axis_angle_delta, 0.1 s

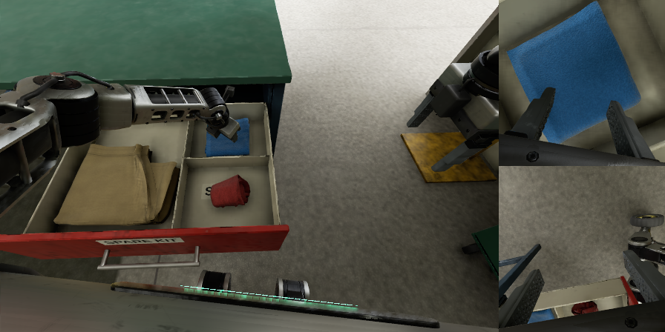R 392 -292 331, 0 -1 -100, -99 -13 0, 92. L 589 132 83, 37 -4 -93, -49 -86 -16, 60. Base. Head 6 57. Camera 109 7 642, 54 5 -84, 10 -100 0

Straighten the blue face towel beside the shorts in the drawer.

right position: 0.0 0.0 0.0
left position: -0.3 0.0 0.1; rotation: 0.16 0.13 -0.98 8.7; gripper: 5.6
